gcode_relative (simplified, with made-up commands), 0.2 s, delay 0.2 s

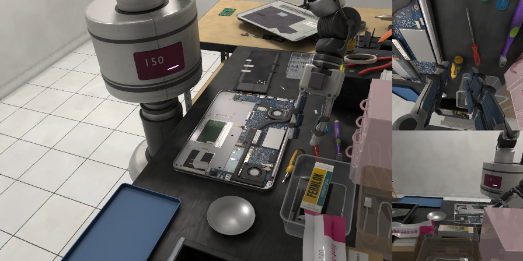R 550 238 64, 34 -46 -82, 81 58 1, 38. Camera 1081 -179 616, -75 21 -63, 34 93 -10

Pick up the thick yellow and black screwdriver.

G91 G1 X3.1 Y-5.7 Z-7.9 A0.0 B0.0 C0.0 S33.9
